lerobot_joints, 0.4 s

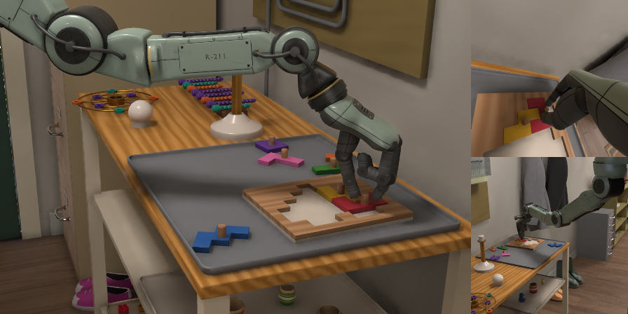R joints 41 51 45 -6 -59 10, 688 -533 45, 0 0 -100, 64 -77 0, 8, tips 19 36 149, 21 73 151, 8 53 85, -14 49 75. Torso joints 547. Camera -84 -1263 478, 54 77 -34, 82 -57 1
{"j1.pos": 41.3, "j2.pos": 51.1, "j3.pos": 44.9, "j4.pos": -6.0, "j5.pos": -59.2, "j6.pos": 10.1, "grip.pos": 7, "thumb_x.pos": 19.5, "thumb_y.pos": 36.3, "thumb_z.pos": 148.9, "index_x.pos": 21.4, "index_y.pos": 73.2, "index_z.pos": 150.6, "middle_x.pos": 8.2, "middle_y.pos": 52.7, "middle_z.pos": 85.0, "ring_x.pos": -13.5, "ring_y.pos": 49.3, "ring_z.pos": 74.9, "t1.pos": 547.0}

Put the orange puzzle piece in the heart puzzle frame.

{"j1.pos": 40.5, "j2.pos": 50.7, "j3.pos": 48.8, "j4.pos": -6.4, "j5.pos": -62.8, "j6.pos": 10.6, "grip.pos": 9, "thumb_x.pos": 19.2, "thumb_y.pos": 34.8, "thumb_z.pos": 148.9, "index_x.pos": 20.7, "index_y.pos": 77.4, "index_z.pos": 150.7, "middle_x.pos": 8.2, "middle_y.pos": 52.7, "middle_z.pos": 88.4, "ring_x.pos": -13.5, "ring_y.pos": 48.4, "ring_z.pos": 78.9, "t1.pos": 547.0}
